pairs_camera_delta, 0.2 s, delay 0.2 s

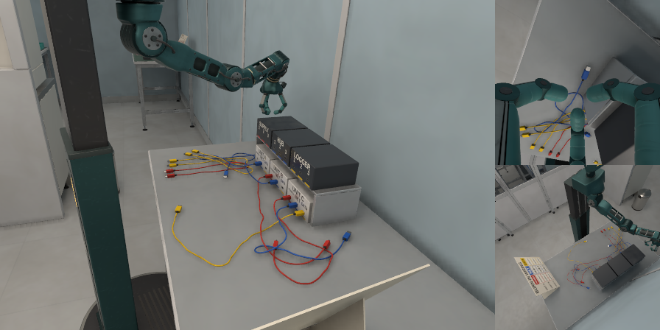R 103 -226 1504, -1 94 34, 33 33 -89, 27, tips 0 -22 137, 18 11 137, -19 11 136. Base. Camera 596, 3 -90 -42

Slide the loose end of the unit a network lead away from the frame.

position x=-9 y=+116 z=+4 rotation rx=-7.1 ry=-4.9 rz=-13.9 thumb thumb_x=+0 thumb_y=+1 thumb_z=+0 index index_x=+0 index_y=+0 index_z=+0 middle middle_x=-1 middle_y=+0 middle_z=+0 | base forward=+0 left=+0 turn_left=+0.0
